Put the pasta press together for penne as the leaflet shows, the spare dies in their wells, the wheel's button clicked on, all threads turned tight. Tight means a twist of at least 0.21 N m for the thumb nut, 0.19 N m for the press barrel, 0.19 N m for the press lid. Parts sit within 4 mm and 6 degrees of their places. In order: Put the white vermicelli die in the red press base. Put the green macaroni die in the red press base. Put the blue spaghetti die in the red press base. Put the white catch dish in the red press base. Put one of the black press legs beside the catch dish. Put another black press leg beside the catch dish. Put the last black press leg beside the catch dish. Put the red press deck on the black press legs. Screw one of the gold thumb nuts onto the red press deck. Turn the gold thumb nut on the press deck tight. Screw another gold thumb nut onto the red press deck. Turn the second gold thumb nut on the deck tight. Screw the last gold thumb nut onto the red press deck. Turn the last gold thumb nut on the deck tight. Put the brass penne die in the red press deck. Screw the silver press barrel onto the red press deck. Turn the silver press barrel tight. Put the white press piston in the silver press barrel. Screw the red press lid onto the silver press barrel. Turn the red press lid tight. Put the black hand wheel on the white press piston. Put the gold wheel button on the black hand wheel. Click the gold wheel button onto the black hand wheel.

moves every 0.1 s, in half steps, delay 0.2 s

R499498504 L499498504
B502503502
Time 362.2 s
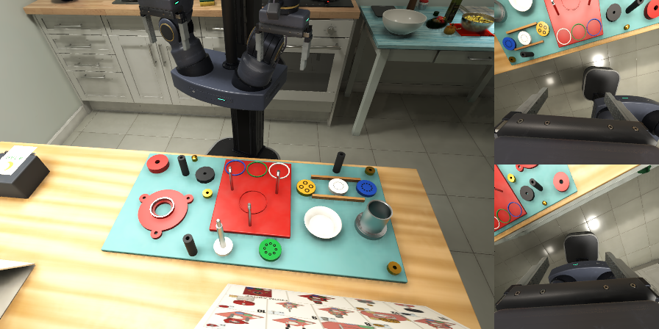C547 R440582445500600500411500545110e455530521 L519585418500600500411500545110e542526493

B508510509
B516519518
B524529527
B531538534
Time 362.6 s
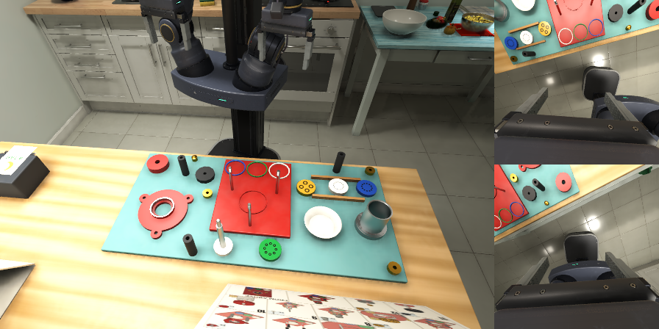C547 R444582441500600500410500543110e457530517 L523585416500600500410500543110e545526491

B536545541
B539550545
R500500500 B541552547
B542553548
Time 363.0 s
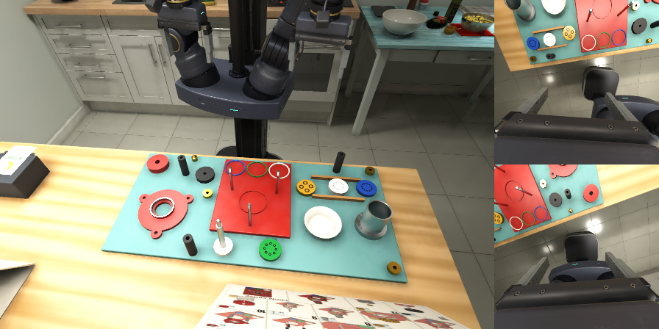C547 R461582420500600500406500534110e465530501 L543585403500600500406500534110e555526482

B541551547
B538548544
B533543539
B527535532
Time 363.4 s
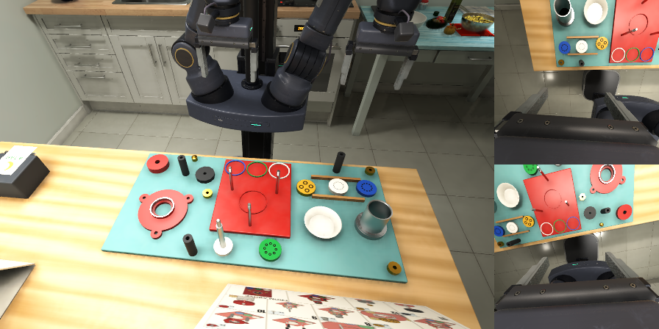C547 R492582392500600500402500519110e486530470 L576586387500600500402500519110e578526466

R497498506 B521525523
L493496505 B514516515
hold
hold
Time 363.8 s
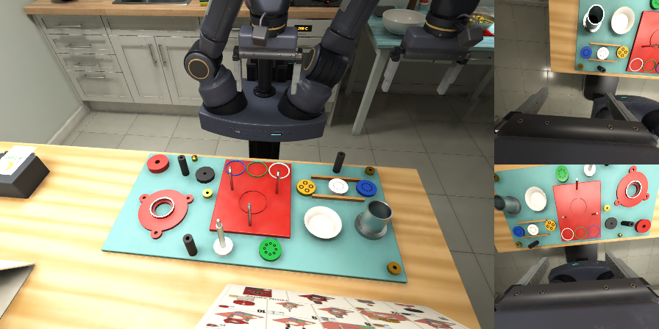C547 R509582380500600500401500512110e497530458 L592585382500600500401500512110e589526461

hold
hold
hold
hold
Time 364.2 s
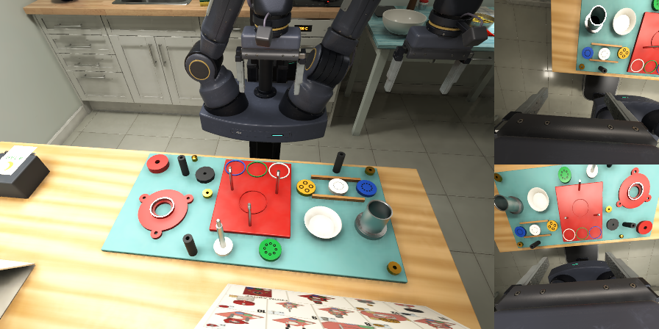C547 R509582380500600500401500512110e497530457 L592585382500600500401500512110e589526460

hold
R496498501
R480498496
R462500488 L498500502
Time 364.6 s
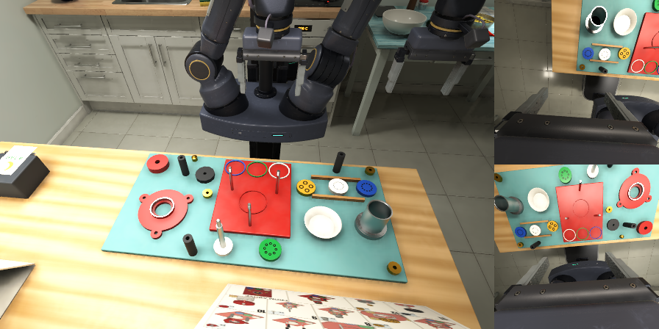C547 R509582380500600500401500512110e498530457 L592585382500600500401500512110e589526460

R437500478 L487510495
R421502468 L474526489500502500500
R409502464 L459550482500504500500
R405504465 L451570478500504500460
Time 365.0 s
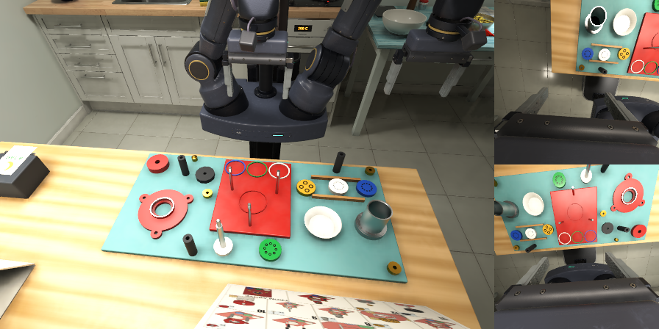C547 R498583375500600500401500512110e494529453 L590588381500600500401500512110e589526459

R401504464 L447584477498504500460
R401504464 L445588477498504500460
R401504462 L443590477
R401504462 L444592475500504500500
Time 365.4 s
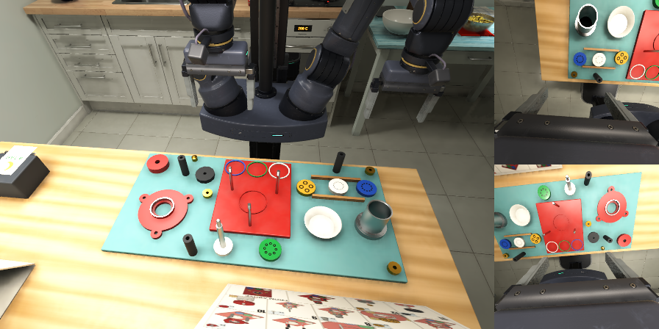C547 R478584367500600500401500512110e487528445 L580605376500600500401500515110e589526451

R401504462 L446592475500504500466
R405504465 L449588478
R416504469 L457580481498502500500
R428504474 L462570484498504500500
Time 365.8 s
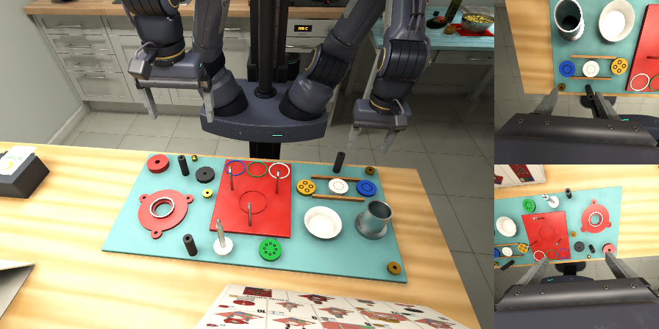C547 R458585359500600500401500512110e480529434 L569624370500600501402500518065e587527436

R437504479e509532443 L468560486
R456500485e561560426 L475546491500502502500
R483496493498500502500e566556444 L485532493
Re531526476 L491524496
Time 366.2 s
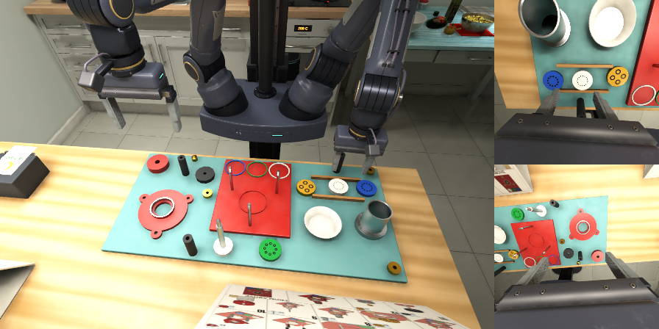C547 R445586354500600500401500512110e482536422 L562638367500600500402500520065e584530424

R501498504 L490524498500502500500
L488520498
L492512498
hold
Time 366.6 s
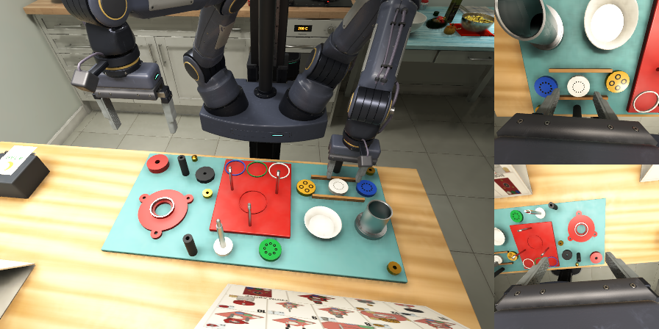C547 R445585353500600499401500512110e486539419 L560643366500600500402500521065e583531419

hold
L500498502
hold
R497498504
R497498506
L499498504
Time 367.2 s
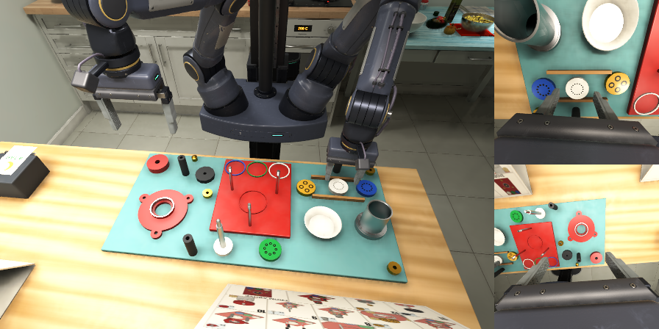C547 R445585353500600500401500512110e486539419 L559643365500600500402500521065e582532418

hold
R500498502
hold
hold
R501494504
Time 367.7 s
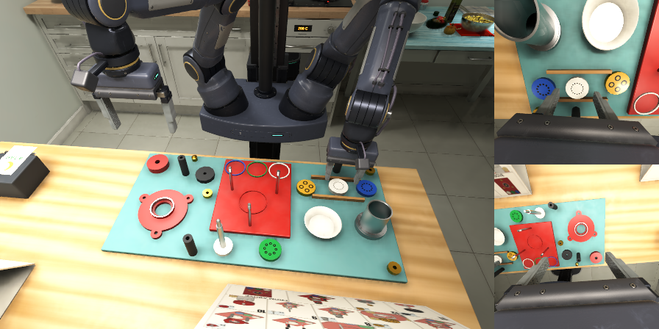C547 R445585354500600500401500512110e486539420 L559643366500600500402500521065e582531419

R502484509498500502500
R504472513493500503500
R505464517493500505500
R504456521491500504500
R505448525489500506500
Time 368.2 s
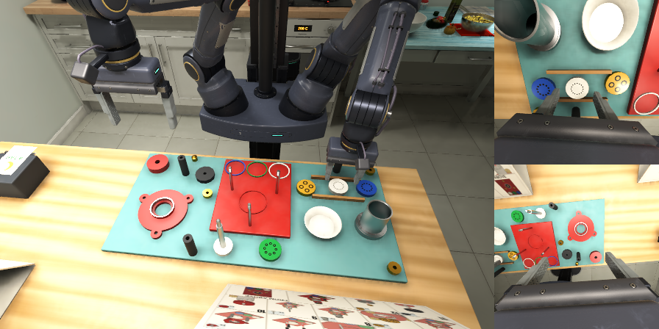C547 R445581355498600497401499512110e487537423 L559643366500600500402500521065e582531419

R506440532489502506500
R505436538489502506500e501474555
R502432543485502505500e496470564
R499432549485504503500e495472568
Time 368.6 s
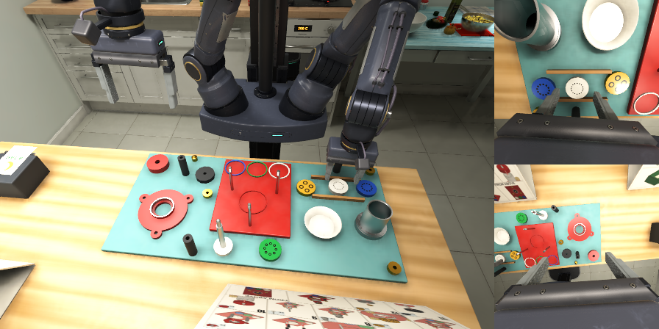C547 R447570361494599489401495513110e489532433 L559643366500600500402500521065e582531419

R496430554484504501500e490474571
R490432559484504501500e485476577
R484440562484504499500e477478577
R478444563486506497500e469480577
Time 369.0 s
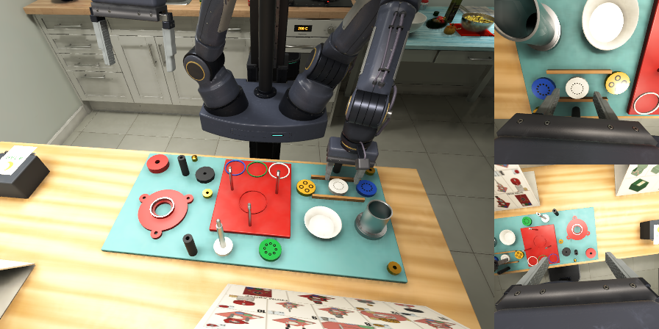C547 R446556371492597478401495516110e487527449 L559643366500600500402500521065e582532419

R471450564487506495500e460482578
R467460563487506493500e452484576
R462472560489504492500e445488573
R459486553494504491500e439492561
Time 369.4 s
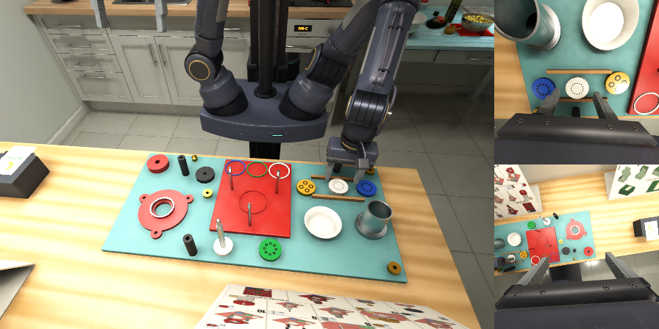C547 R442545383493594468402499520110e479523466 L559643366500600500402500521065e582532419

R457498545496504489500e433496552
R454508536498502487500e428498545
R456518528500500488500e424500536
R460528519504500489500e424502526
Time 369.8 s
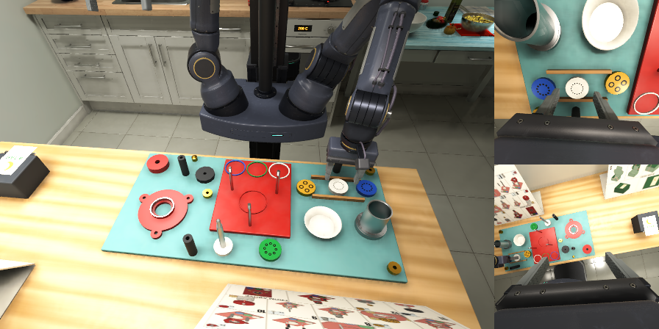C547 R433543393499593463403508523110e465522478 L559643366500600500402500521065e582532418

R464536507508500489500e426506512
R469542500510498492500e428506502
R475548493511496494500e432508495
R482550488513496496500e436508485
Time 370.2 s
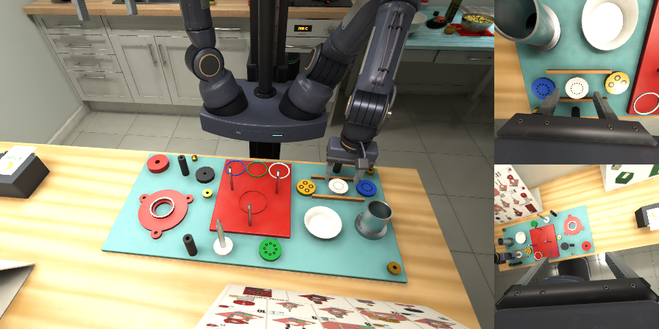C547 R425549396507594466404515523110e450523481 L559643366500600500402500521065e582532418

R489552484515496497500e443508477
R496552481516494499500e451508470
R500550480516494501500e457506467
R504550478515492505500e464506464
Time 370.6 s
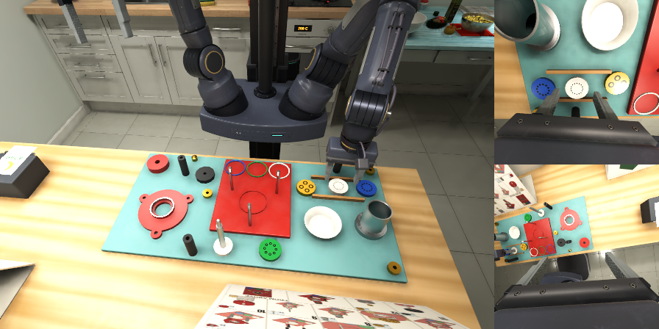C547 R421560393511597476404516521110e437524477 L559643366500600500402500521065e582532418

R508546479513492505500
R512542480513492507500
R514538480511494506500
R514536482511494508500
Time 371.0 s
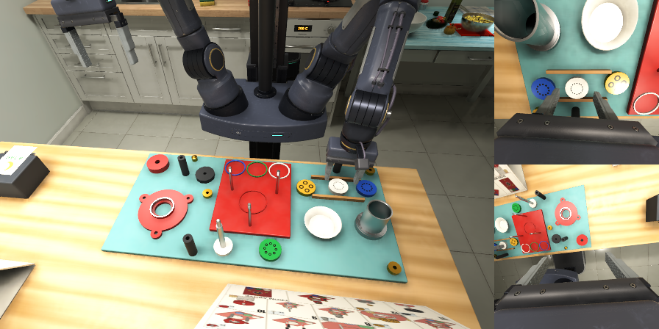C547 R422570388509599488402511518110e431526470 L559643366500600500402500521065e582532418

R513528486511494508500
R512524490509494508500e499502473
R510520492507496505500e504500478
R511514494505496505500e503500482
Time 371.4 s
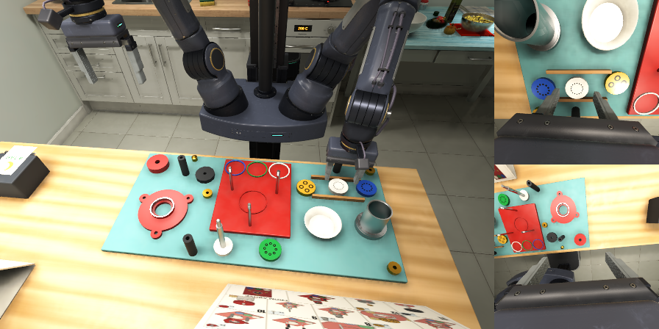C547 R425578384504600497401504514110e429526463 L559643366500600500402500521065e582532419

R507510495503496505500e501500486
R505506497
hold
hold
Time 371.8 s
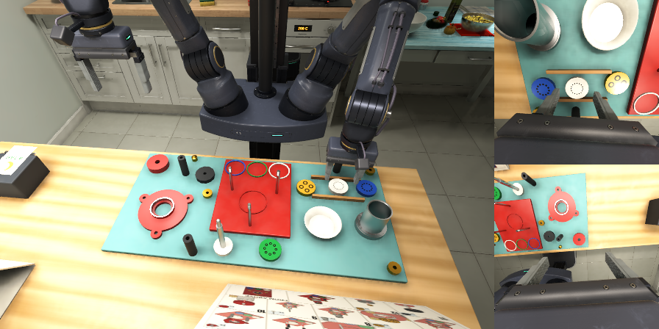C547 R426581382500600500401500511110e430526460 L559643366500600500402500521065e582532419

hold
L500486500498502500500
L500480500498504500500
L500498500498506500500
L500524500500506500500
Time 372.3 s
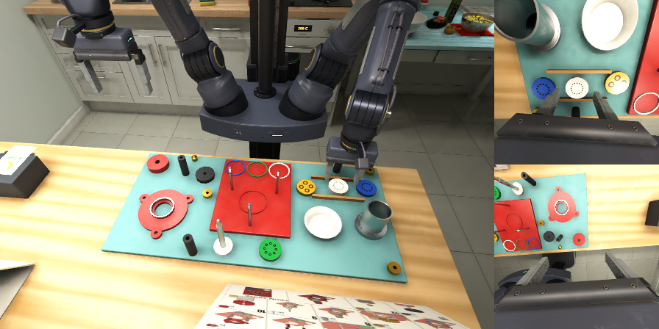C547 R427581382500600500401500511110e430526460 L559643366500600500402500521065e583531419

L500532500500506500500
L500524500500506500500
L500512502
L502504502
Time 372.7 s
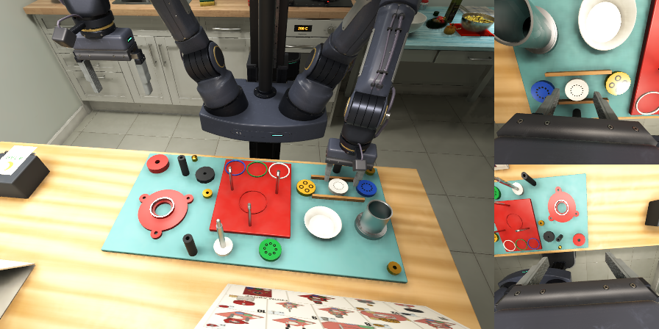C547 R427581382500600500401500511110e430526460 L559646365500600499403500526065e582533416

hold
L500500502
hold
hold
L501508504
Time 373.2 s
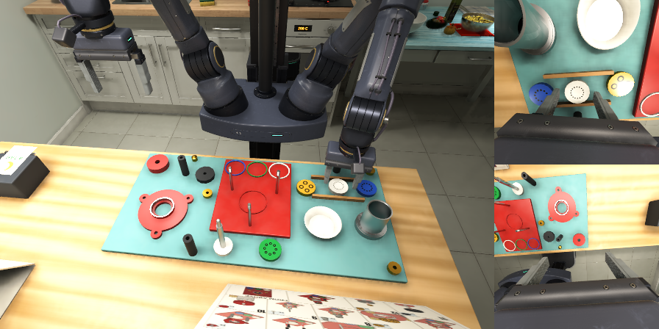C547 R427581382500600500401500511110e430526460 L559647365500600499404500527065e582533416

L501516506
L499520504
L500518502
L500512502
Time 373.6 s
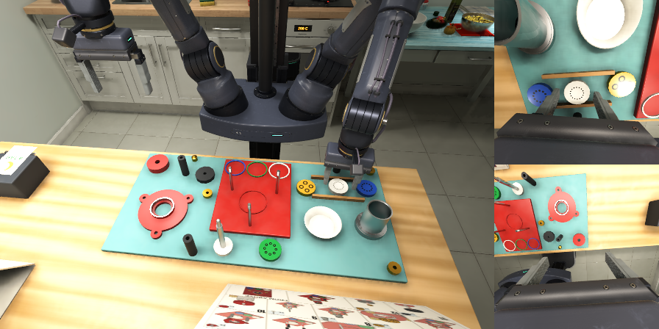C547 R427581382500600500401500511110e430526460 L559649366500600499404500527065e582534414

L502506502
hold
hold
L500500502500500500475
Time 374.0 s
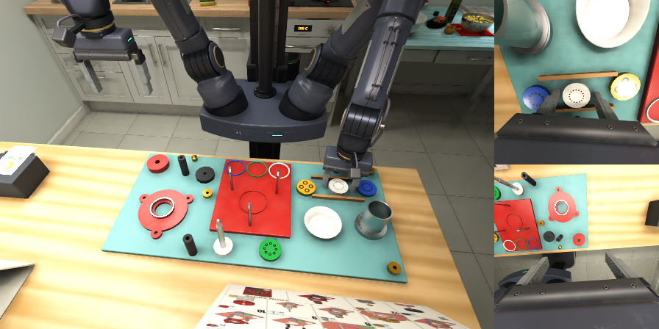C547 R427581382500600500401500511110e430526460 L559652366500600499404500527065e581534413

hold
hold
hold
hold
hold
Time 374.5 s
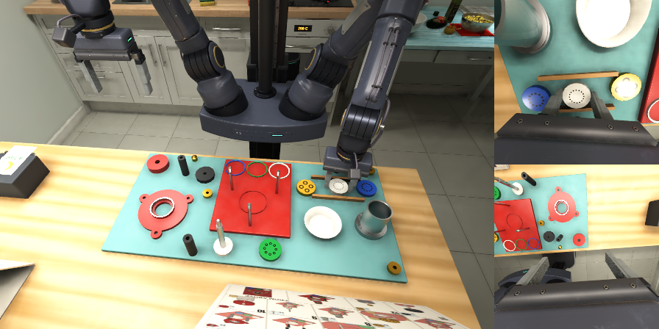C547 R427581382500600500401500511110e430526460 L559652366500600500404500527051e581534413

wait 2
L500482502500502500500
L495464503
L484442507500504500500
L469430514
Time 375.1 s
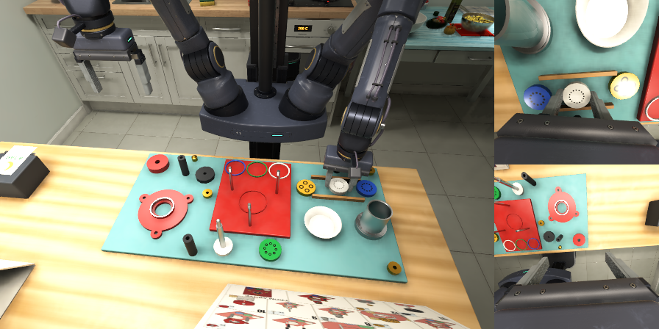C547 R427581382500600500401500511110e430526460 L559650366500600500404500527051e582534413

L442432523500504500500
L419448531500504500500
L405472536
L399492539500504500500
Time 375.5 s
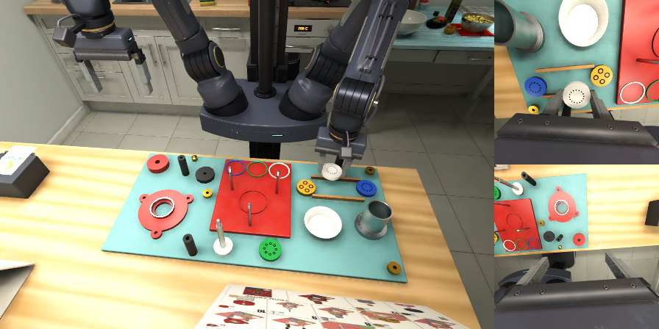C547 R427581382500600500401500511110e430526460 L550637369500600499405500530051e581530422

L397514539
L401528536500504502500
L421538531502504502500
L442542523
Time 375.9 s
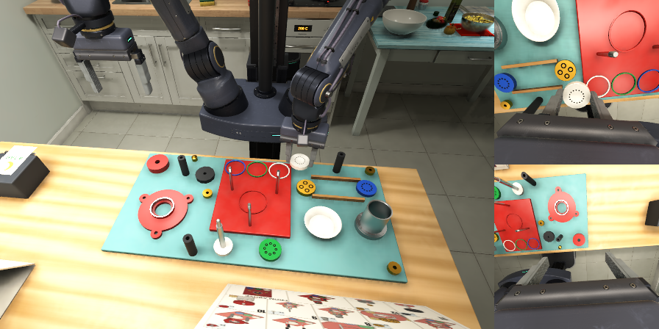C547 R426581382500600500401500511110e430526460 L526638377501600499405501532051e571529418

L471538513500504500500
L489530506
L499518504
L502510500
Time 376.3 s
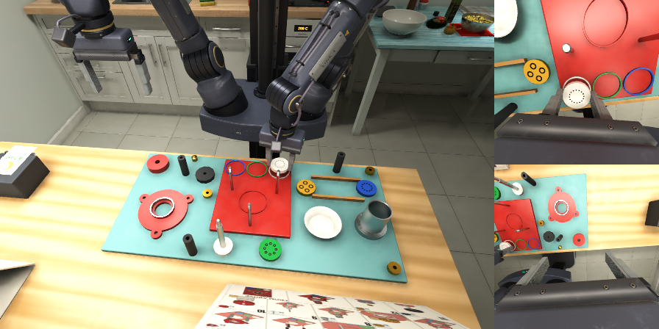C547 R426581382500600500401500511110e430526460 L518646380501600500406501535051e564532412

hold
hold
hold
hold
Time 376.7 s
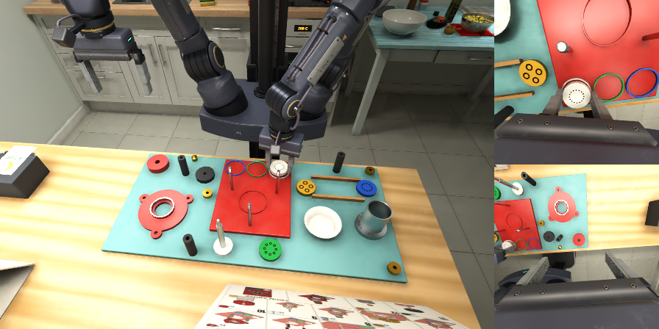C547 R426581382500600500401500511110e430526460 L518647380501600500406501535051e563532411

hold
L502498502
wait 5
L502500500
L502502500
L502504500
L502508502
L502506502
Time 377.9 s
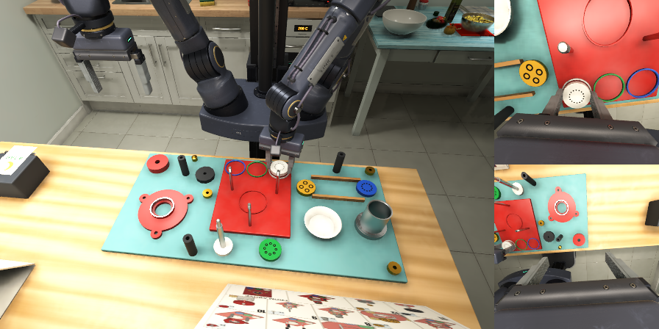C547 R426581382500600500401500511110e430526460 L518648380501600500406501535051e563532411

L502504502500500500512
hold
hold
hold
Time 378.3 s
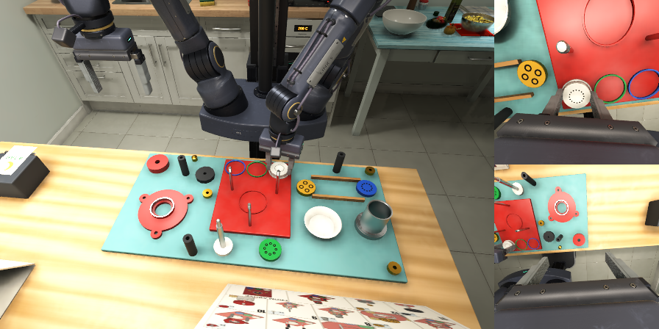C547 R426581382500600500401500511110e430526460 L518649380501600500406501535051e562533410

hold
hold
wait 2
L500480500500502500500
L499458494
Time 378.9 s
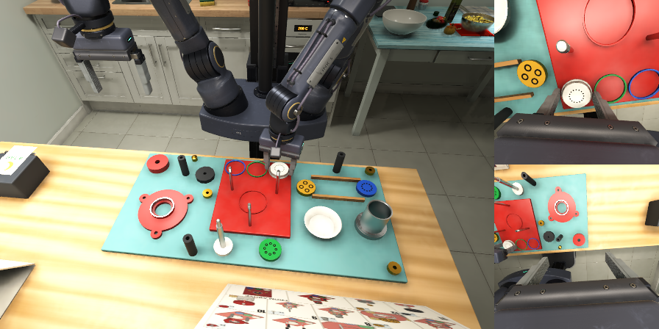C547 R426581382500600500401500511110e430526460 L518649380501600500406501535063e562533410

L498436479500502502500
L495422464500504502500
L492422447500504500500
L489426431500504500507
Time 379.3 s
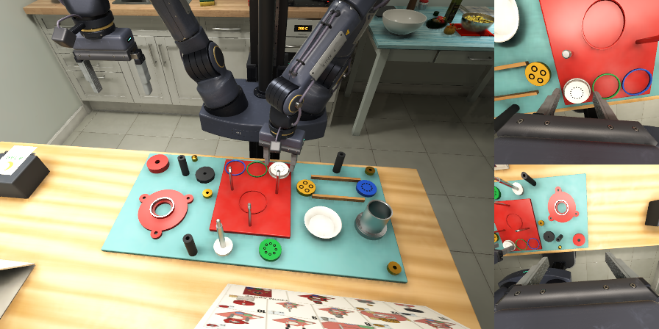C547 R426581382500600500401500511110e430526460 L518639377500600500407500536063e567530415

L486438416500504500500
L487450410500504500500
L486464406
L485474399498504500500
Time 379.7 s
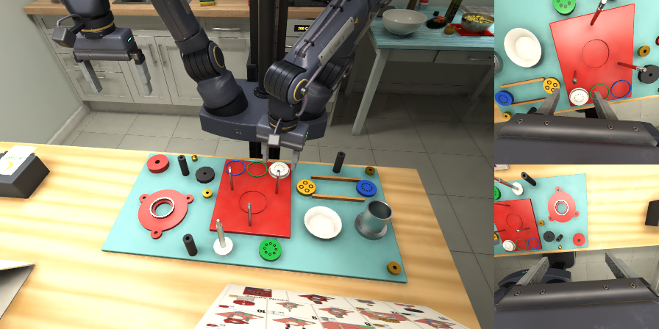C547 R426581382500600500401500511110e430526460 L515625362500600500408500539070e565533410

L483490397
L485504399498502500500
L486524404500504500500
L485542409
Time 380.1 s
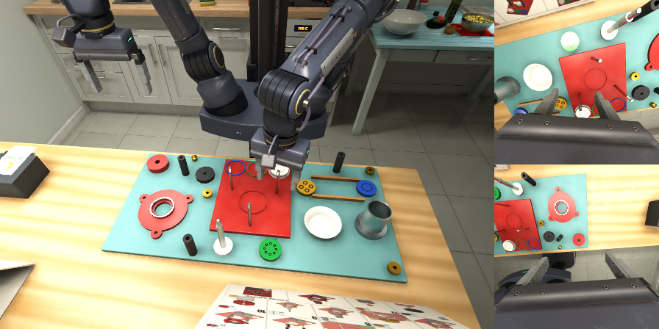C547 R426581382500600500401500511110e430526460 L512621340500600500409500541070e558542398

L488564424498504500500
L491578441
L495580464498504502500
L499570484
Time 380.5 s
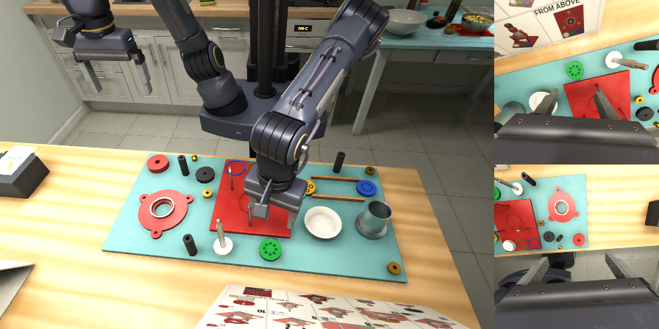C547 R426581382500600500401500511110e430526461 L509631323501600501410500544070e550556385

L501552496498502502500
L500534500498502500500
L502518502
L502510502500502500500
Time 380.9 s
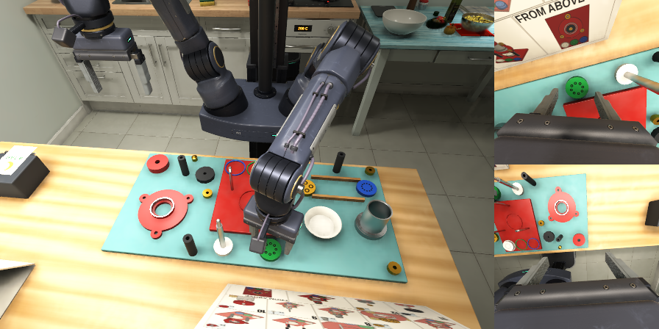C547 R426581382500600500401500511110e430526461 L508645319500600500411500545070e549562382

hold
hold
hold
L502506502
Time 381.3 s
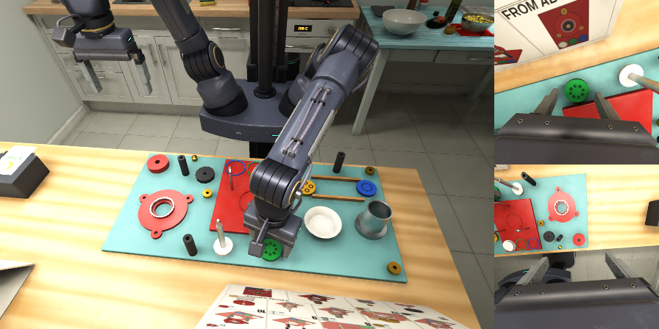C547 R426581382500600500401500511110e430526461 L508647319500600500411500546070e548562382

L502516502
L502522502
L502518502
L502512500
L502506500
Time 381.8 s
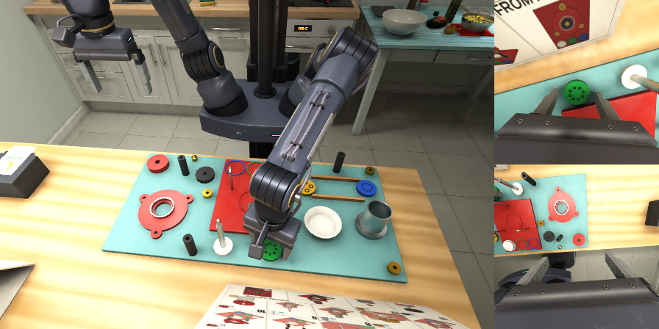C547 R426581382500600500401500511110e430526460 L508650319500600500411500546070e548564381

hold
hold
L502498502500500500470
hold
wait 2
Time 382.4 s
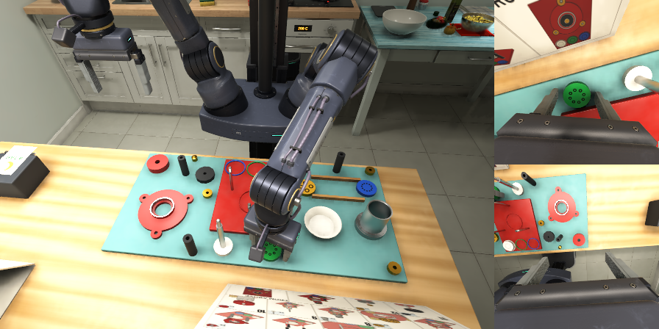C547 R426581382500600500401500511110e430526461 L509652319500600500411500546070e548564381

hold
hold
hold
hold
